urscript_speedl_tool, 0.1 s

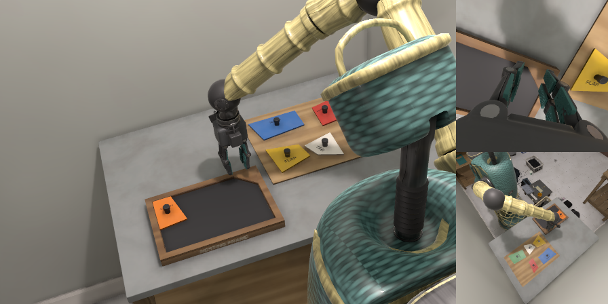R -127 1047 1213, 0 100 0, 94 1 34, 40. Camera 1129, -9 64 77, 99 14 0

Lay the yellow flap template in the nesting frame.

speedl(in_tool([0.027, 0.249, 0.001, -0.01, -0.02, -0.47]), a=5)
rq_move(163)
